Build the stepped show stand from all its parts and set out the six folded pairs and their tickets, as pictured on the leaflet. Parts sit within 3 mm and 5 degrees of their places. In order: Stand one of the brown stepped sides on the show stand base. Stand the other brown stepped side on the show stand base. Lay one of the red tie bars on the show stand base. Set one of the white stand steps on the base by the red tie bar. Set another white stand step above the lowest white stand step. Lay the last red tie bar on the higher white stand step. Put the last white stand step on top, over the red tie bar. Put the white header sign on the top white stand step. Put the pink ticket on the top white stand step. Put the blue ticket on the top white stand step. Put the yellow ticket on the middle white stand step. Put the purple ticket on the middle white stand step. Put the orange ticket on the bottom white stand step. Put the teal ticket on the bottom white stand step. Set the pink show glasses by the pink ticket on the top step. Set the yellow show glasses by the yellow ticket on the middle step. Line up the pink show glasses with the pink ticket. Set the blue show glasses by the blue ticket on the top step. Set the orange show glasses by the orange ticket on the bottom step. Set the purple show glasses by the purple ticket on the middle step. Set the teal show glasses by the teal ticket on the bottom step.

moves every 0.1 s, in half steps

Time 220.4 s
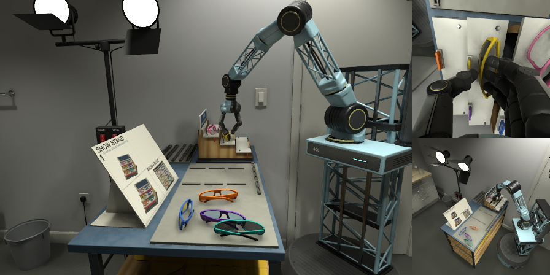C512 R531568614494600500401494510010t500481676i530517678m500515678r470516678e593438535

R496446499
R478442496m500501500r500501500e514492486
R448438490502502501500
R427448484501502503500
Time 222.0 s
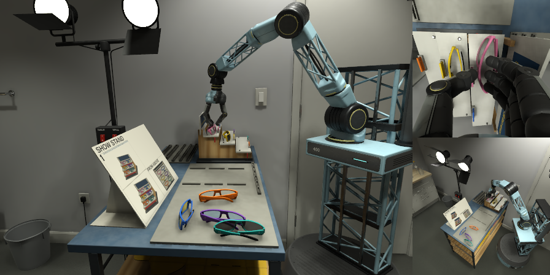C512 R509556610491600501401491513012t500481676i530517678m500516678r470517678e588442531

R503524499500502500500
hold
hold
Rt500502501i500498501m500496500r500496500
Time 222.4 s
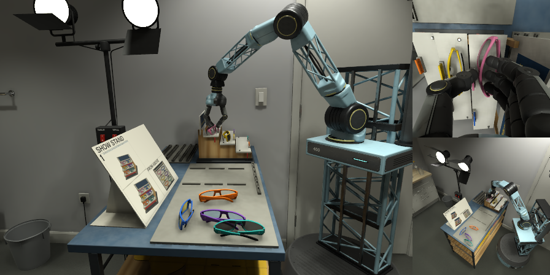C512 R510558609491600501401491514011t500482675i530517678m500516678r470517678e587442531

Rt500504501i500496501m500495500r500494500
Ri500495500m500495500
R498506499t500499500i500494500m500495500r500498500
Rt500499500i500499499m500495500r500500499
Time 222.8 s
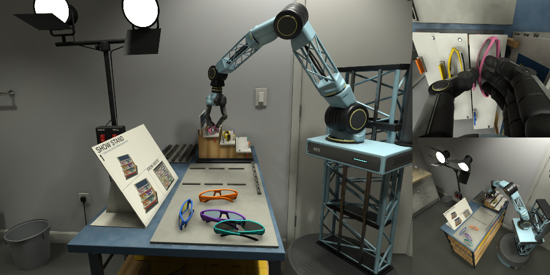C512 R510558609492600501401492514004t500484676i530514679m500511678r470513679e587442531

Rt500504499i500498499m500499500r500497499
Rt500507498i500498499m500500499r500496499
Rt500510497i500496498m500499498r500494498
R498498499t500509497i500495498m500498498
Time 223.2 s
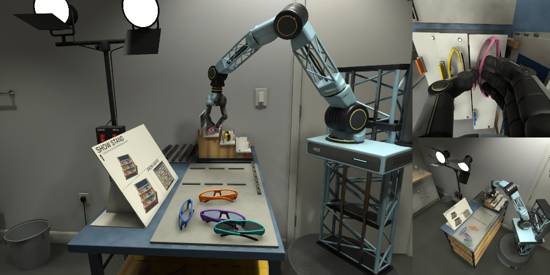C512 R510558609492600501401492514002t500484676i530514679m500510678r470513678e587442531

R498484499m500497499
R500470500
R502464501
R500474500
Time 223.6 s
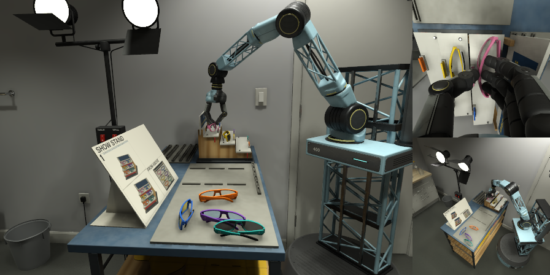C512 R510553609491600501401491514001t500485676i530513678m500509678r470512678e589441531

R498488499
R498496499
hold
hold
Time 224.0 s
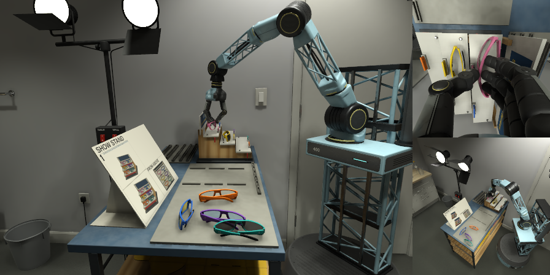C512 R510551609491600501401491514001t500485676i530513678m500509678r470512678e590440531

hold
hold
hold
R499478515500498500500
R498462529501496498500
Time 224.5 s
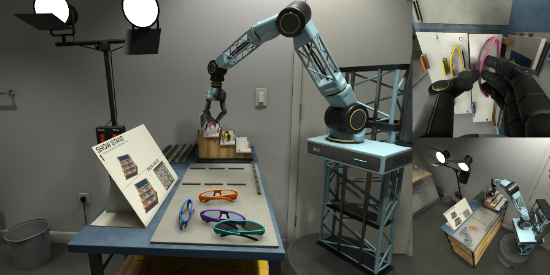C512 R509550610491600501401491514001t500485676i530513678m500509678r470512678e590440531

R500486536499496496500
R497522531500496494500
R498524518
R500508506
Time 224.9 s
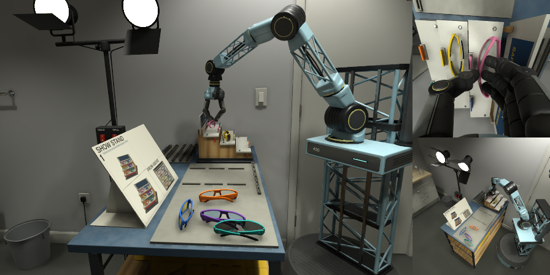C512 R509550617495600501401495511001t500485676i530513678m500509678r470512678e586443535

hold
R500500500
R500502500
R500512500
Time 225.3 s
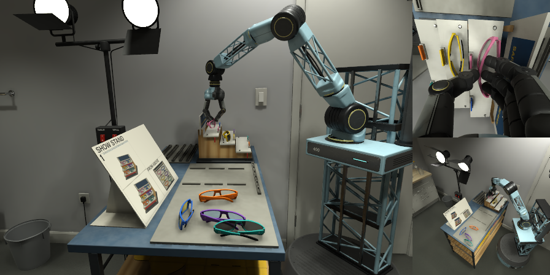C512 R509550617494600501401494511001t500485676i530513678m500509678r470512678e586443535

R497526501500498500500e486512497
R497532501e484512498
R498528499e487510500
R500522500
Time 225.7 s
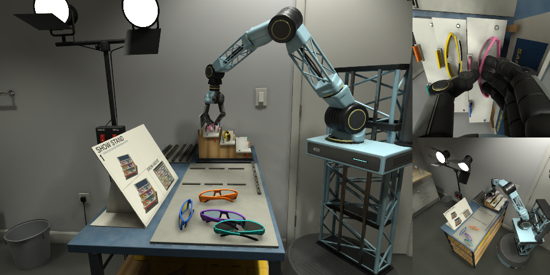C512 R509556617494600501401494510001t500485676i530513678m500509678r470512678e583445535

R498520499
R500512500
hold
hold
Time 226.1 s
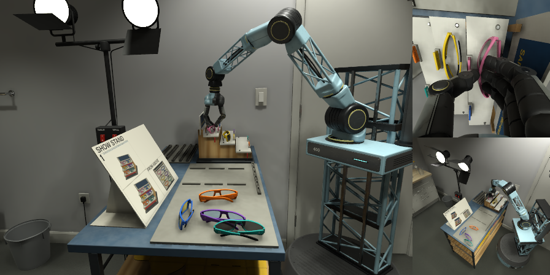C512 R508558617494600501401494510001t500485676i530513678m500509678r470512678e582446535

hold
Rt500504498i500497499m500499499r500498499
Rt500501500i500499500m500499500r500499500
Rt500499500i500501500m500501500r500501500
hold
Rt500499500i500501500m500502500r500501500
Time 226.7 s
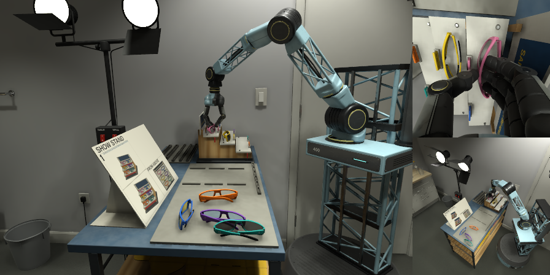C512 R508559617494600501401494510004t500483676i530515678m500510678r470514678e582446535

Rt500499500i500501500r500501500
Rt500498500i500502500m500502500r500502500
Rt500498500
Rt500498500
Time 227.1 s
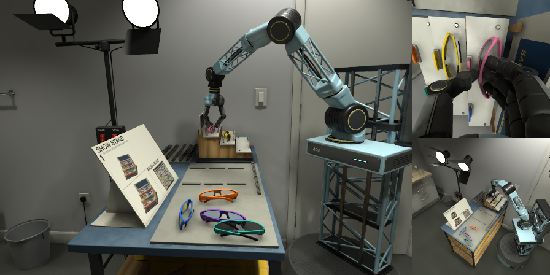C512 R508559617494600501401494510007t500482676i530516678m500512678r470516678e582446535

Rt500498500
R500494500
R500486500
R501476498t500501500m500502500
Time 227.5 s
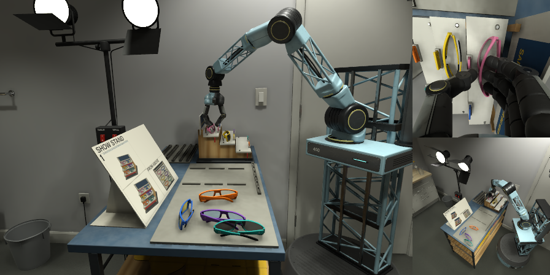C512 R508557617494600501401494510009t500481676i530517678m500513678r470516678e582446535

R501470498i500499500m500503500
R503468499
R502468501
R502474501
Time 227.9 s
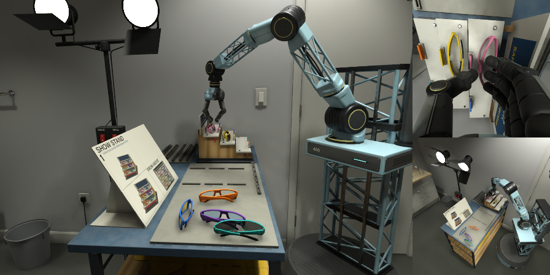C512 R509550617494600501401494510010t500482676i530516678m500515678r470516678e585443535

hold
R500498500
hold
hold
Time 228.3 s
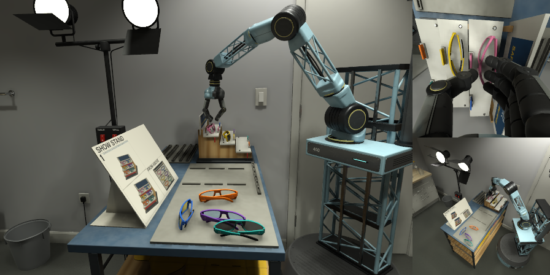C512 R509549617494600501401494510010t500482676i530516678m500515678r470516678e586443535

R501474498500498500500t500499500i500501499m500501500
R499450491500494500500e518486492
R494438459500478500500i500501500r500501500
R484448422500460500500
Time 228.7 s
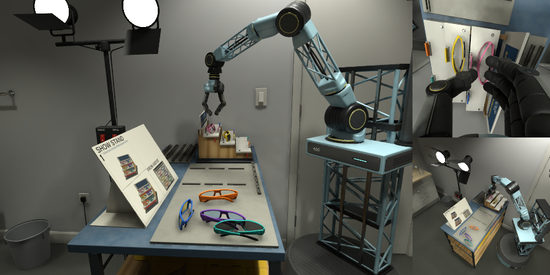C512 R508539611494600500400494498012t500481676i530517678m500516678r470516678e590440533

R479474394500446500500
R476500385500440500500
R475520382498438499500
R477530383498438499500e516496478
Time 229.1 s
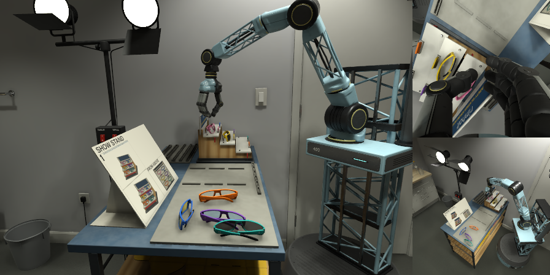C512 R503540586495600498411494454012t500481676i530517678m500516678r470517679e599435529

R478534385498440499500e509500476
R477534383497440501500e503500480
R476536385497440501500
R478536385498440499500
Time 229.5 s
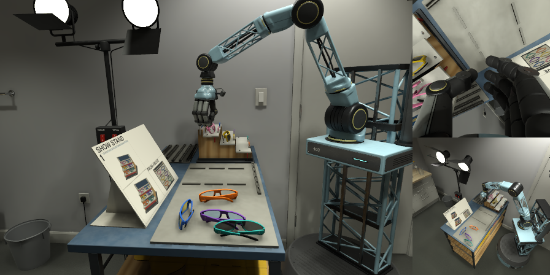C512 R498548560496600495441494420012t500481676i530517678m500516678r470517679e600435524

R476536385500440500500
R476536385499440502500
R478536385497440501500
R477536387498440499500e478520473
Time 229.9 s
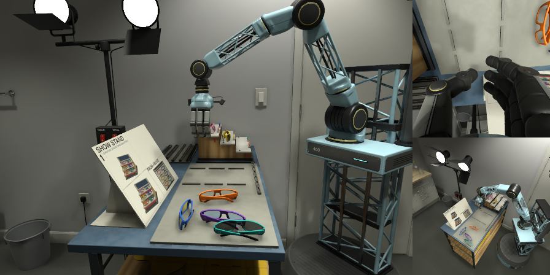C512 R493556535499600494483493402012t500481676i530517678m500516678r470517679e597438520

R475534387498440499500e475524470
R477536383498440499500e472524471
R476534385497440501500e470526472
R478536385497440501500e469530469
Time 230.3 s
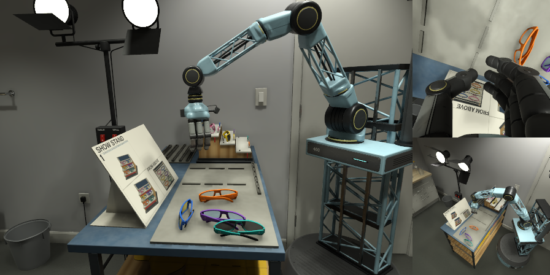C512 R488564509503600493529493405012t500481676i530517678m500516678r470517679e591444513

R478536385498440499500e467534469
R476536385498440499500e463538467
R476536385497440501500e464540465
R477536383497440501500e462546463
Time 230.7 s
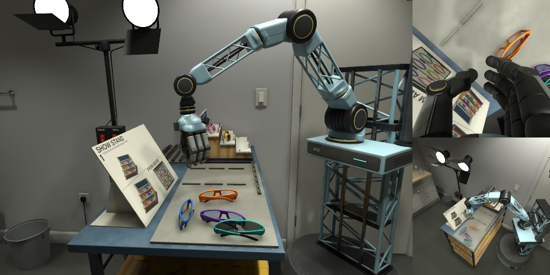C512 R483572484506600495569492428012t500481676i530517678m500516678r470517679e583452505

R478536385498440499500e461550462
R477538387498440499500e461556460
R477538389497442501500
R479538394499446502500
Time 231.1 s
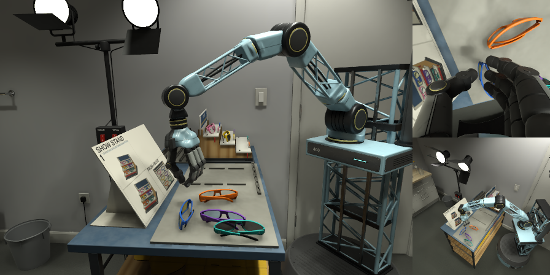C512 R478580459509600498594491466012t500481676i530517678m500516678r470517679e574465496

R482536410499456502500
R486534427498466499500
R490530447498474499500
R492530465499482502500
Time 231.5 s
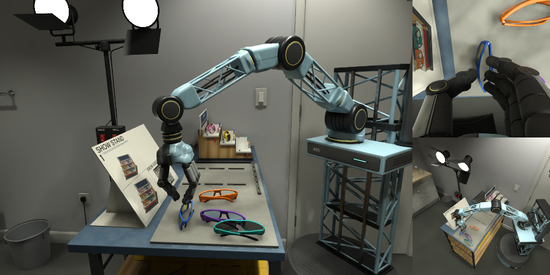C512 R475587444510600500599490490012t500481676i530517678m500516678r470517679e568477489

R496518482
R500504494
R502500501498500499500
hold
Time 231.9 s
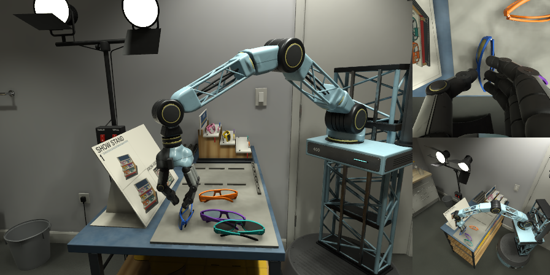C512 R475589443509600500599491492012t500481676i530517678m500516678r470517679e567479488

R499500502
hold
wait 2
R499498502
hold
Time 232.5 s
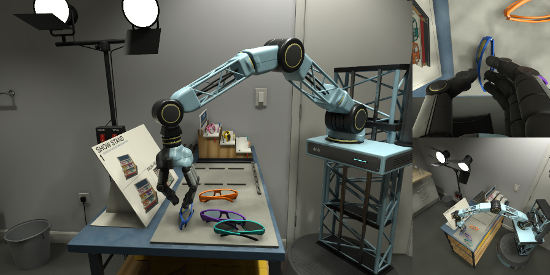C512 R475588443509600500599491492012t500481676i530517678m500516678r470517679e567479488

hold
hold
R500516500
R501530498
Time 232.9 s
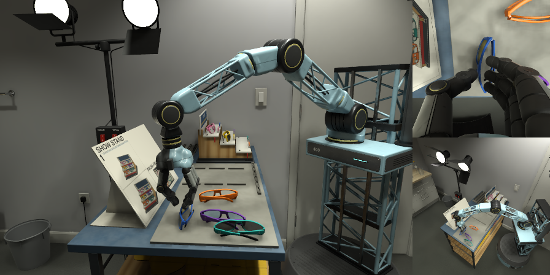C512 R475591443509600500599491492012t500481676i530517678m500516678r470517679e566479488

R501536498499502502500
R501530498
R500516500
hold
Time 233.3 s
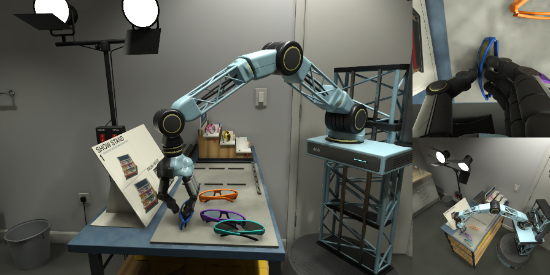C512 R475596443508600499599492491012t500481676i530517678m500516678r470517679e565481487

R500500500
Rt500501500i500498500m500499500r500497499
Rt500505500i500495500m500496500r500494499
Ri500495500r500494500
Rt500505500i500495500m500496500r500495500
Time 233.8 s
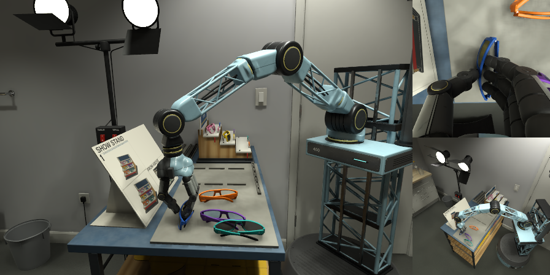C512 R475596443508600499599492491007t500483676i530514678m500514678r470513678e565481487

Rt500499500i500499500m500496500r500501500
Rm500496500
Rm500496500
Rt500503499i500498499m500501500r500498499
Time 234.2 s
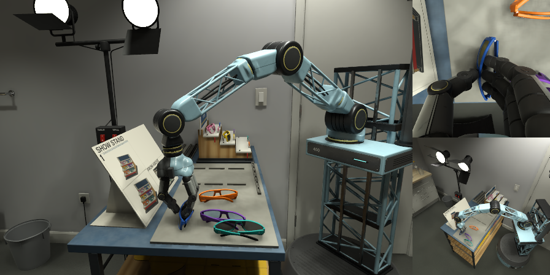C512 R475596443508600499599492491004t500482676i530513679m500510678r470513678e565481487

Rt500507498i500496498m500500499r500496499
Rt500509497i500495498m500499499r500495499
R500498500m500497499
R500482500
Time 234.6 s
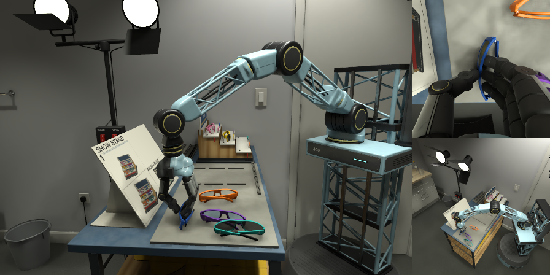C512 R475596443508600499599492491002t500484676i530512678m500510677r470512678e565481487

R500466500r500495498e510486497
R500458500
R500462500
R500478500
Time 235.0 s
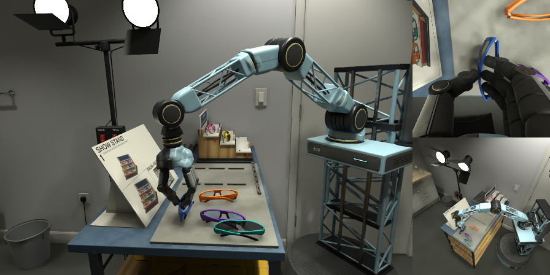C512 R475588443508600499599492491002t500484676i530512678m500509677r470512678e567478488

hold
R500500500
hold
R500494500
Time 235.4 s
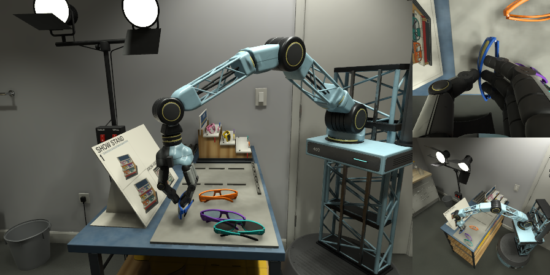C512 R475587443508600499599492491002t500484676i530512678m500509677r470512678e567478488

R502474501
R502448505500502500500
R503418520500508500500
R505404538500516500500
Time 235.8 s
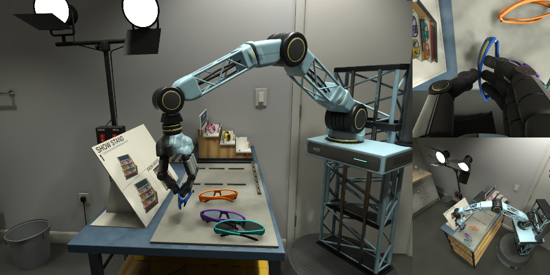C512 R475577444508600499599492489002t500484676i530512678m500509677r470512678e570473490

R513406564500526500500e537438533
R518418585501536498500
R519436601501542498500
R519450611500546500500
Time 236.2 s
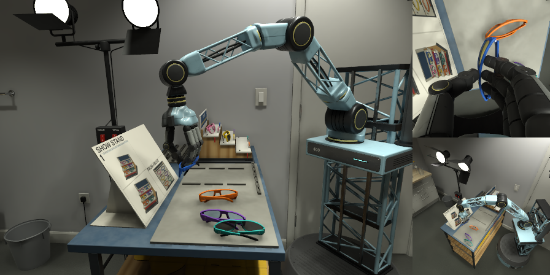C512 R478559462507600497593492464002t500484676i530512678m500509677r470511678e579458499

R521462616500548500500
R523466617503550499500
R521472616503550499500e538458535
R521472618503550499500e537462533
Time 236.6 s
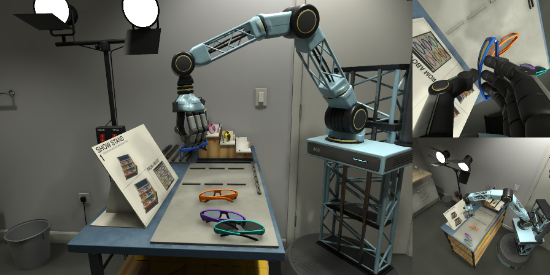C512 R483552487505600495573492432002t500484676i530512678m500509677r470511678e588447509

R522472619501550498500e534466536
R522472619500548500500
R523472617502548501500
R523472617503550499500
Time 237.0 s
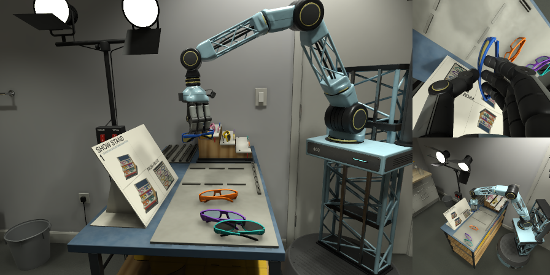C512 R488545513503600493543492410002t500484676i530512678m500509677r470511678e595439518

R521474616503550499500
R521474616503550499500
R523472617501550498500
R523472617500550500500e517488523
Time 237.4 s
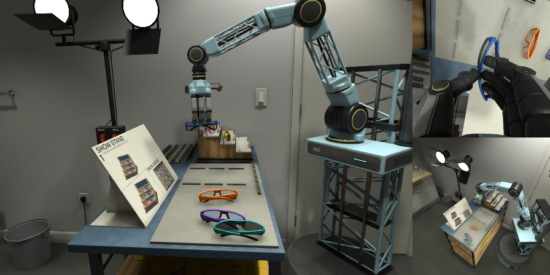C512 R493540539501600492505492400002t500484676i530512678m500509677r470511678e601435525

R521474618502550501500
R522472615503548499500
R523472617503548499500
R523474617503550499500
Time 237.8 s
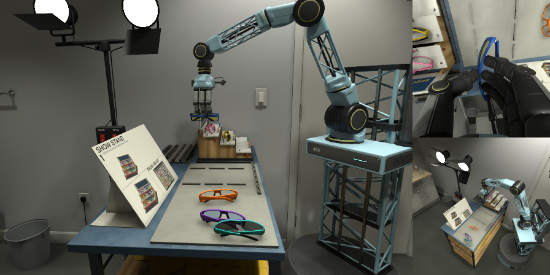C512 R497534565498600493468493405002t500484676i530512678m500509677r470511678e603433531

R522474615501550498500
R521474616500550500500
R522474619502550501500e487506519
R523472617503550499500
